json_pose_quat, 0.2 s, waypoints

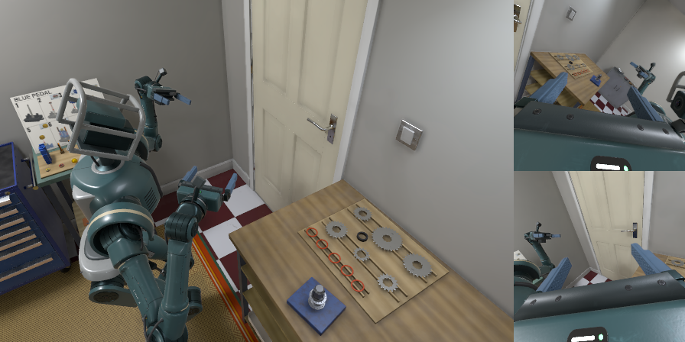R 340 -211 445, 52 85 -7, 85 -52 -1, 110. L 286 310 409, 60 -80 -7, -71 -57 42, 110. Base. Camera 270 -916 1063, 20 73 -66, 96 -28 -1
{"right": {"position": [0.340, -0.211, 0.445], "rotation": [0.337, -0.639, -0.355, -0.593], "gripper": 0.110}, "left": {"position": [0.286, 0.310, 0.409], "rotation": [0.430, 0.709, -0.179, 0.529], "gripper": 0.110}, "base": [0.000, 0.000, 0.000]}

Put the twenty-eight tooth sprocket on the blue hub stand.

{"base": [0.007, 0.027, -0.001]}
